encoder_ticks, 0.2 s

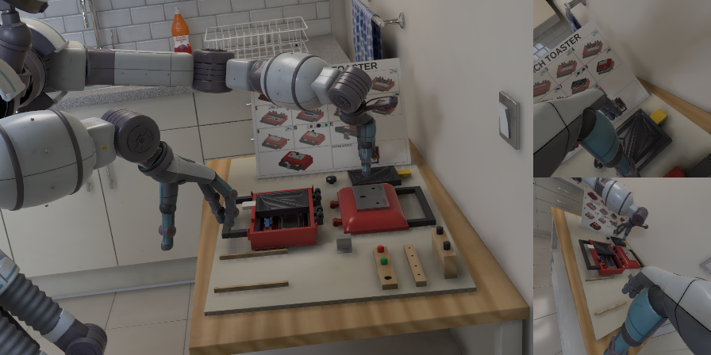R joints 94 93 -69 132 91 -50 -4, 519 -345 179, 0 0 -100, 74 67 0, 112, tips 21 -8 153, 30 124 155, 6 125 155. L joints 103 25 -81 69 45 -110 120, 891 219 72, 0 1 -100, -14 -99 0, 116, tips 21 10 153, 30 -126 155, 6 -126 155. Torso joints 435. Base. Camera 741 -1639 754, -6 93 -35, 99 2 -11
3114,3107,1262,3553,3086,1477,2005,112,21,-8,153,30,124,155,6,125,155,3225,2333,1132,2835,2565,802,3414,116,21,10,153,30,-126,155,6,-126,155,435,0,0,2048

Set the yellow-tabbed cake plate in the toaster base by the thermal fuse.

3114,3107,1262,3554,3087,1478,2004,112,21,-8,153,30,124,155,6,125,155,3223,2281,1141,2718,2556,801,3440,116,21,10,153,30,-126,155,6,-126,155,435,0,0,2048
